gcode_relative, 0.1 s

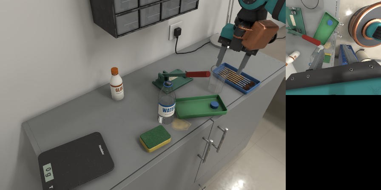R 542 -30 250, 5 9 -99, -95 -29 -7, 56. Camera 258 520 654, 59 -43 -68, -61 -80 -2

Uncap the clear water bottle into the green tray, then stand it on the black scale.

G91 G1 X14.5 Y20.4 Z0.5 A-0.9 B0.5 C0.0 S56.2
